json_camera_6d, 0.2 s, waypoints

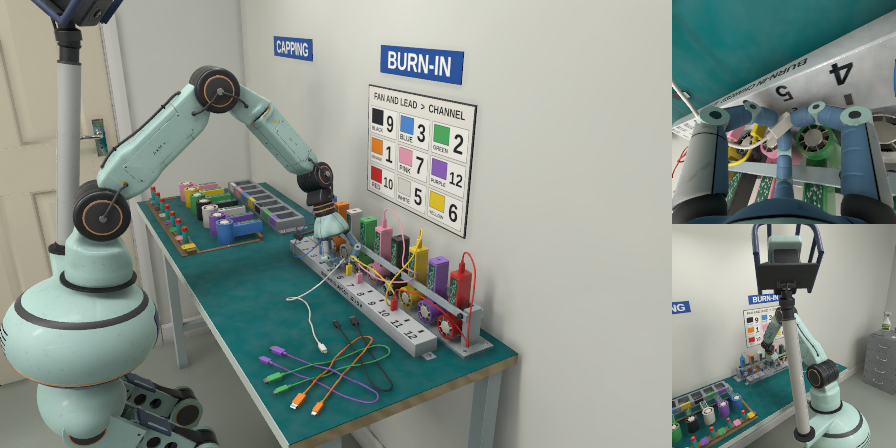R 17 116 1455, 29 95 12, 54 -26 80, 16, tips 0 -16 132, 14 8 130, -13 8 132. Base. Camera 683, -1 -93 -37
{"arm": {"position": [0.017, 0.116, 1.455], "rotation": [-0.793, 0.167, 0.586, 0.537, -0.261, 0.802], "gripper": 0.016, "thumb": [0.000, -0.016, 0.132], "index": [0.014, 0.008, 0.130], "middle": [-0.013, 0.008, 0.132]}, "base": [0.000, 0.000, 0.000]}

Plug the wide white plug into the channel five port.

{"arm": {"position": [0.015, 0.117, 1.455], "rotation": [-0.809, 0.146, 0.570, 0.534, -0.222, 0.816], "gripper": 0.001, "thumb": [0.000, -0.013, 0.130], "index": [0.012, 0.007, 0.129], "middle": [-0.009, 0.006, 0.129]}, "base": [0.000, 0.000, 0.000]}
